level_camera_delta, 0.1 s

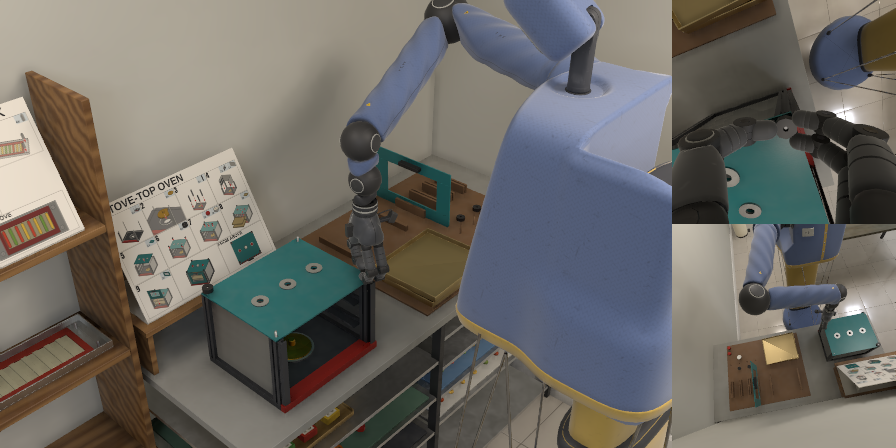R 46 1216 1682, 0 100 -1, 41 -1 -91, 15, tips 0 -19 158, 15 19 161, -15 18 160. Base. Camera 1440, -1 54 84, 100 2 0

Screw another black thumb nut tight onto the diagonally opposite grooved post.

R502500501501549500486t500516490i500483491m500484491 B500500500
